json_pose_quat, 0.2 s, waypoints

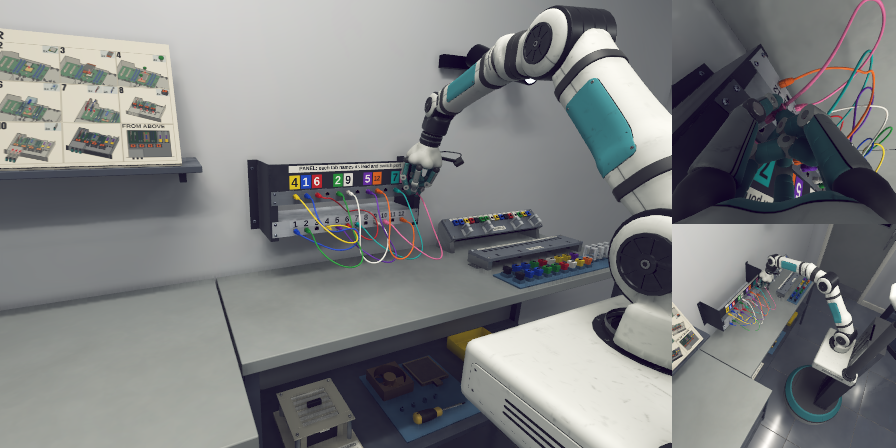R 756 -138 1117, 29 6 -96, -13 99 2, 3, tips 0 -16 151, -14 4 114, 0 -3 139, -6 8 146, 21 7 89. Base. Camera -106 509 1308, 88 -40 -27, -41 -91 2
{"arm": {"position": [0.756, -0.138, 1.117], "rotation": [0.148, -0.062, 0.987, 0.021], "gripper": 0.003, "thumb": [0.000, -0.016, 0.151], "index": [-0.014, 0.004, 0.114], "middle": [0.000, -0.003, 0.139], "ring": [-0.006, 0.008, 0.146], "little": [0.021, 0.007, 0.089]}, "base": [0.000, 0.000, 0.000]}

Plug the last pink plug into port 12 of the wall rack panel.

{"arm": {"gripper": 0.000, "thumb": [0.000, 0.001, 0.142], "index": [-0.019, 0.006, 0.107], "middle": [-0.004, -0.014, 0.130], "ring": [-0.002, 0.003, 0.143], "little": [0.020, 0.006, 0.093]}}
